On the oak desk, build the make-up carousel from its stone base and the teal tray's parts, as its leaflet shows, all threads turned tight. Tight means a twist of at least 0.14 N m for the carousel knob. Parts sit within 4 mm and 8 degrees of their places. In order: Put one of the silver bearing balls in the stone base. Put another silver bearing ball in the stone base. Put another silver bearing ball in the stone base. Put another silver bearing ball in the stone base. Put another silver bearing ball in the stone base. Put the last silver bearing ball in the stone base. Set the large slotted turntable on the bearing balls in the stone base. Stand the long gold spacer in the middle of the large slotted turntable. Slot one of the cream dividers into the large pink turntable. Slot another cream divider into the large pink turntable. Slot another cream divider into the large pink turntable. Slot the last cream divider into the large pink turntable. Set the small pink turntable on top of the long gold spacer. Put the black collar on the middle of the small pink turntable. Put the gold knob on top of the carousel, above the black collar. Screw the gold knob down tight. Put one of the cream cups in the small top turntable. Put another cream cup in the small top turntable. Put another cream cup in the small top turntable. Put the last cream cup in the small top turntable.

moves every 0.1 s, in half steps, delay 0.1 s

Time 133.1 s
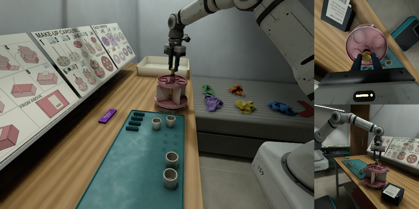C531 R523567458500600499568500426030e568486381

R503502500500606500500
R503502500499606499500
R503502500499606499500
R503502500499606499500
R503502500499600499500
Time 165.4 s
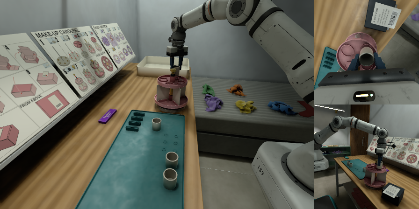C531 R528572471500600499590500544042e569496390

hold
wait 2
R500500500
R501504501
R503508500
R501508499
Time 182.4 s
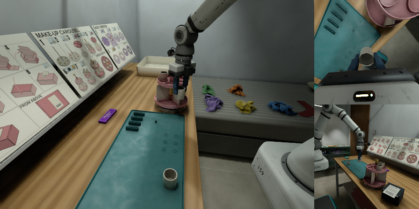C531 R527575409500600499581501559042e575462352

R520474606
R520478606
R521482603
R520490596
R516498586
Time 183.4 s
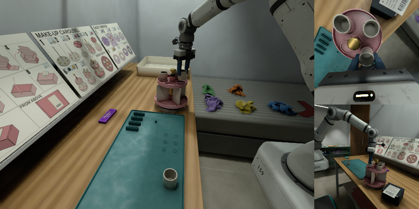C531 R535572453500600499581501559042e574478377

hold
hold
hold
R499504499
R501508499
R501510499
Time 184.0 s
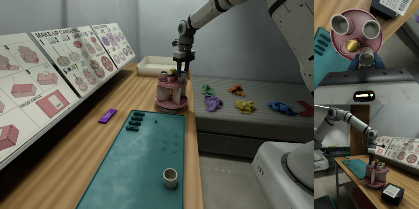C531 R535574453500600500581500559042e574479378

R500510500
R500510500
R500510500
R500508500
R500508500
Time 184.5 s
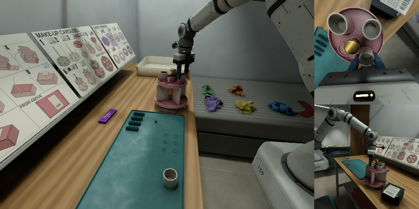C531 R535576453500600500581500559042e574480378

hold
hold
hold
hold
hold
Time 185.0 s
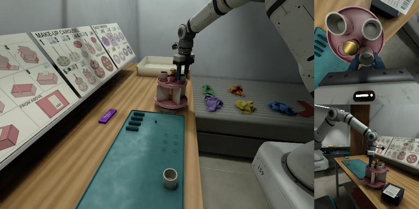C531 R535577453500600500581501559042e574480379

R500500500500500500511
hold
hold
hold
hold
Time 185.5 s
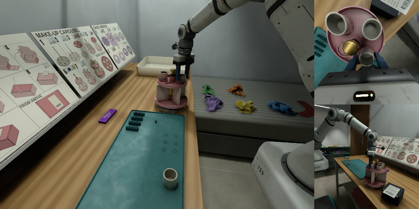C531 R535577453500600500581501559053e574480379

hold
R500488500
R500470500
R499456493
R498456483
R493466460
R486480431
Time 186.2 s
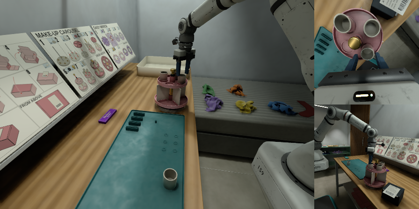C531 R535570452500600500581501559053e575477376

R482490409
R481500399
R482508394500500500503
R482512394
R480516394497500500500
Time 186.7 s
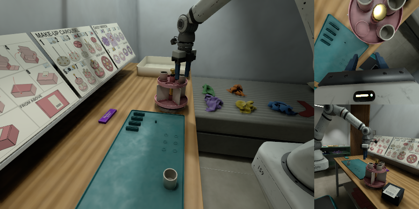C531 R531568428500600500581500559053e576466360

R480518394
R479520397
R481520396
R481522396
R482524397
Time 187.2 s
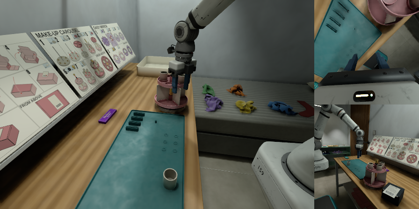C531 R526573400500600500581500559056e576459346

R482526397
R479526397
R479528397
R481530399
R482532400
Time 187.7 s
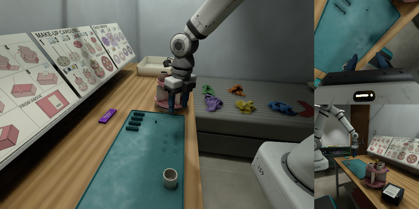C531 R522580375500600500581500559056e575457336

R482534400
R482538400
R481540401
R480544404
R482548411
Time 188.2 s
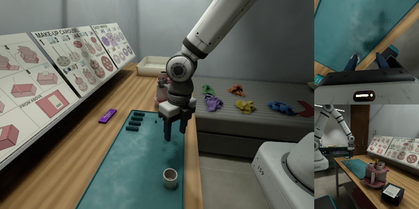C531 R517590346501600500581500559056e569457328

R485550424
R489550443
R493544463
R497536481500500500500
R499522493
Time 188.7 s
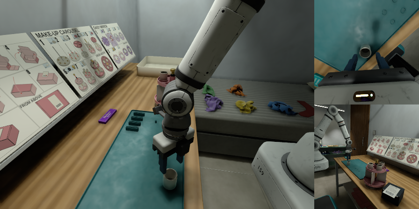C531 R514603329501600500581500559056e557463322

R499510499
hold
hold
hold
R500516500
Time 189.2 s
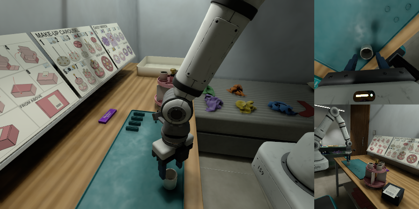C531 R513606328501600500581500558056e554464322

R500532500
R497536500
R500530500
R501522499
R500514500
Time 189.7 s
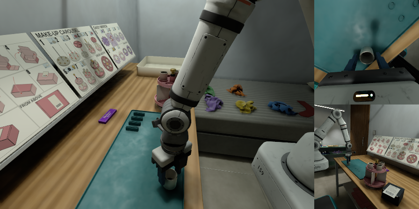C531 R513613328501600500581499558056e548468323

R500508500
hold
hold
R500498500500500500460
R500498500500500500460
R500500500500500500460
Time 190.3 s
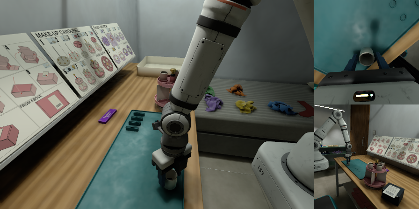C531 R513615328501600500581499558055e546470323

R500500500500500500460
R500500500500500500460
R500500500500500500490
R500496500500500500490
R500478503500500500490
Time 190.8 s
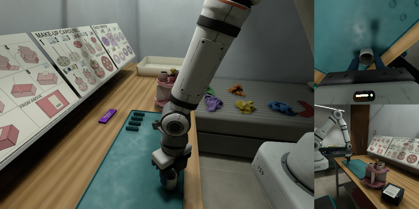C531 R513615328501600500581500558042e546470323

R501456510
R503436530500502500500
R504428555500504500500
R503432575500504500500
R504440588500504500500
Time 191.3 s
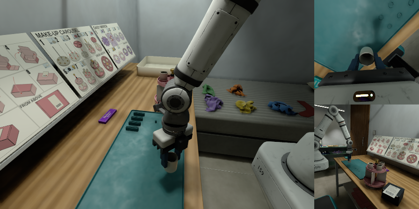C531 R514600336500600500582500557042e557463325

R504446594500504500500
R505452598501504499500
R507456599501504499500
R507460599501506499500
R505462601
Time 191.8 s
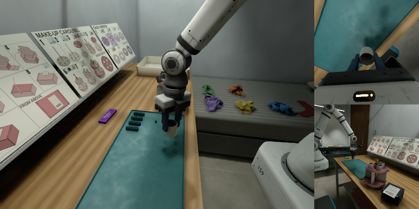C531 R515587361500600499584501554042e568459333

R504464602501504499500
R505466604500506500500
R505468604
R506470602503504500500
R505470604503504500500
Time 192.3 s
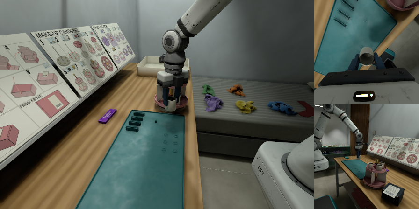C531 R516579385500600498586501551042e571460343

R505472604501506499500
R505474606500506500500
R506478605500504500500
R506478605500504500500
R506482605503504500500
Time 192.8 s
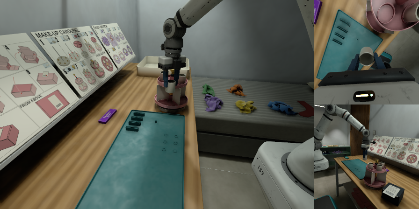C531 R517571416500600498589501547042e570466355

R505486604503504500500
R505492595500504500500
R503500584
R504510567
R503520548
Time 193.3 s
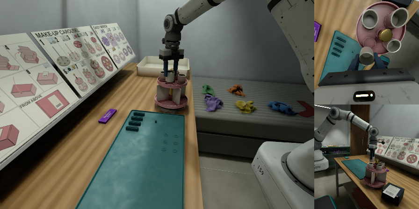C531 R518569441500600498590501544042e567476370

R502524526503500500500
R500522508
R500512500
hold
hold
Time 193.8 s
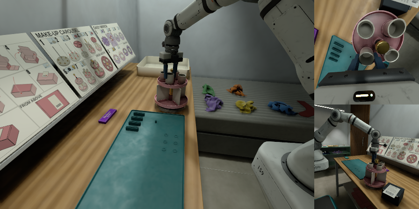C531 R518573446500600500590500544042e566481375

hold
R500500497
R500504497
R500508500
R500510500
R500510500
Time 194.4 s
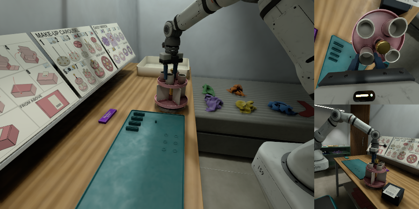C531 R518575446500600499590500544042e566481375

R500508500
R500508500
R500510500
hold
hold
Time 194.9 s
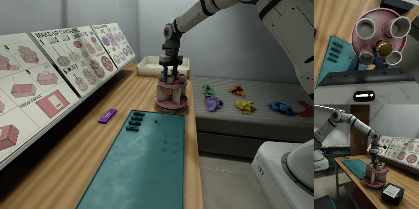C531 R518577446500600499590500544042e565482376

R501500499
hold
R500500500
R500500500500500500511
hold
R500500500
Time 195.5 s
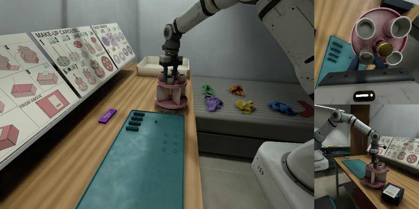C531 R518577446500600500590500544042e565482376

hold
hold
hold
R500488500
R500468500
R505450493
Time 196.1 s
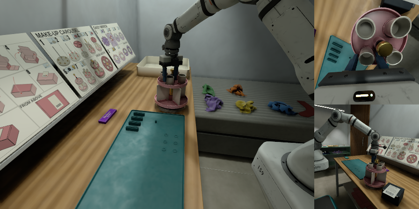C531 R518577446500600499590500544053e566482375

R512440484
R526440466
R544446444
R556456428
R559468422
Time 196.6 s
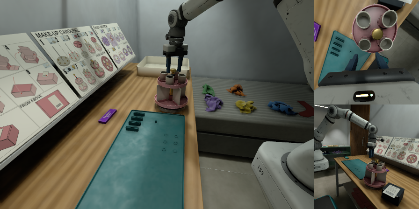C531 R524563439500600500590500544053e572471367

R554480429
R545492440
R533502456
R521512473
R512512486
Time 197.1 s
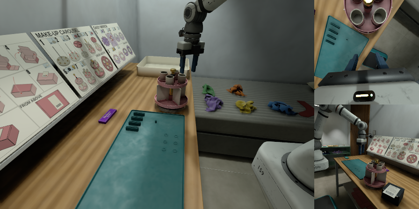C531 R537558422500600500590500544053e582460352

hold
hold
hold
R500502500
hold
R500500500
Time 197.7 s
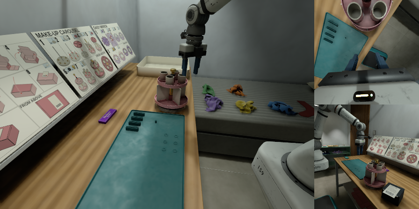C531 R538560420500600500590500544053e583459351

hold
hold
hold
hold
hold
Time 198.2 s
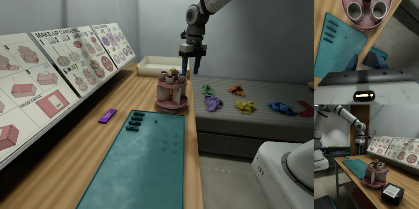C531 R538560420500600500590500544053e583459351

hold
hold
hold
hold
hold
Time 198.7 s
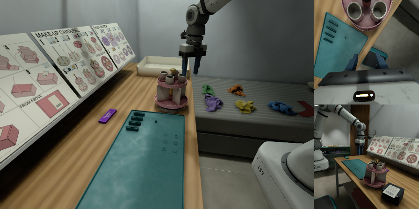C531 R538560420500600500590500544053e583459351

done
